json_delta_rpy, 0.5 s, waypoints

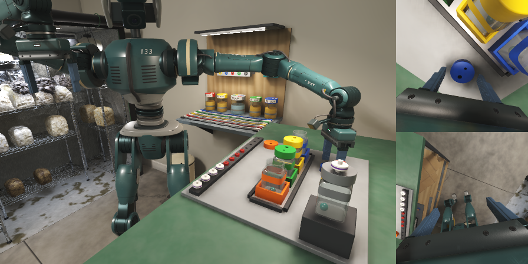R 398 -124 316, 0 0 -100, 0 -100 0, 110. L 323 682 49, 1 -1 -100, -100 5 -1, 73. Base. Camera 973 294 390, -94 -6 -34, -5 100 -3

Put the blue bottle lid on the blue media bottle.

{"left": {"position": {"x": -0.4, "y": 0.1, "z": -20.8}, "rotation": {"roll": 0.1, "pitch": 0.0, "yaw": -0.3}}, "base": {"forward": -0.1, "left": 0.1, "turn_left": 0.0}}
